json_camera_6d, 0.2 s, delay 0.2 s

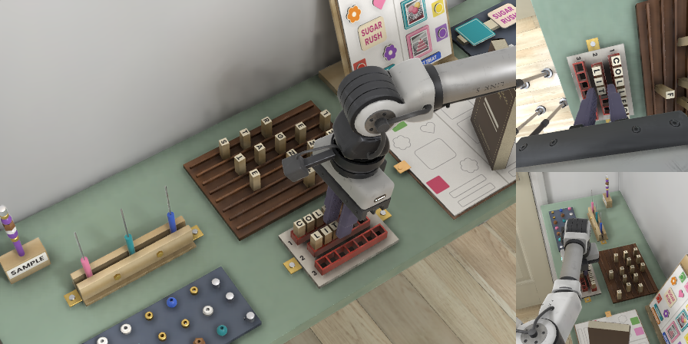R 109 67 1170, -10 67 74, -55 -65 52, 19. Camera 1769, -2 -61 -79
{"arm": {"position": [0.109, 0.067, 1.170], "rotation": [-0.829, 0.351, -0.435, -0.550, -0.654, 0.519], "gripper": 0.019}}

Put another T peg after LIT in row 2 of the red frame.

{"arm": {"position": [0.094, 0.033, 1.158], "rotation": [-0.916, 0.208, -0.344, -0.379, -0.731, 0.568], "gripper": 0.019}}
